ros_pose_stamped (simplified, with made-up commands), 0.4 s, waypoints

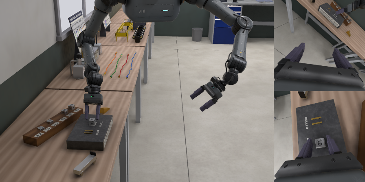R 378 -391 89, 57 -15 -81, -26 -97 0, 48. L 460 155 168, 0 -80 -60, -94 -20 27, 94. Base. Camera 1989 -425 871, -92 16 -37, 17 99 0
right_pose: {position: {x: 0.3779, y: -0.3911, z: 0.0890}, orientation: {x: 0.943, y: -0.124, z: 0.308, w: 0.038}}
right_gripper: {position: 0.0477}
left_pose: {position: {x: 0.4598, y: 0.1548, z: 0.1680}, orientation: {x: 0.729, y: -0.516, z: 0.260, w: 0.367}}
left_gripper: {position: 0.0940}
base: {forward: 0.0000, left: 0.0000, turn_left: 0.000}

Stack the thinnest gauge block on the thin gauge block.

right_pose: {position: {x: 0.3698, y: -0.4435, z: 0.1274}, orientation: {x: 0.936, y: -0.167, z: 0.305, w: 0.052}}
right_gripper: {position: 0.0479}
left_pose: {position: {x: 0.4597, y: 0.1543, z: 0.1681}, orientation: {x: 0.729, y: -0.516, z: 0.260, w: 0.368}}
base: {forward: -0.0001, left: -0.0001, turn_left: 0.000}
